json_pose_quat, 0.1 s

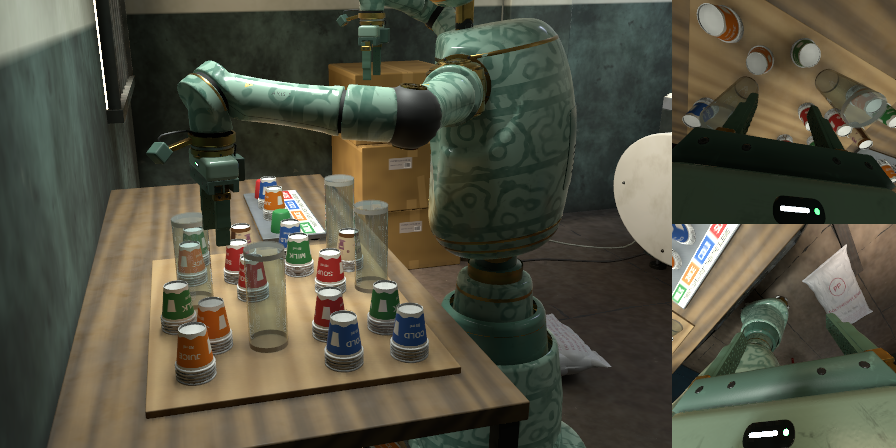R 350 -263 327, 0 0 -100, 0 -100 0, 110. L 408 614 181, 4 -1 -100, 64 -77 3, 69. Base. Camera -35 1534 519, 25 -92 -31, -97 -26 -2
{"right": {"position": [0.350, -0.263, 0.327], "rotation": [0.000, -1.000, 0.000, 0.000], "gripper": 0.110}, "left": {"position": [0.408, 0.614, 0.181], "rotation": [0.011, 0.941, 0.339, 0.016], "gripper": 0.069}, "base": [0.000, 0.000, 0.000]}

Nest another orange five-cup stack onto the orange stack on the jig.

{"left": {"position": [0.399, 0.656, 0.157], "rotation": [0.000, 0.917, 0.400, 0.005]}, "base": [0.000, 0.000, -0.001]}
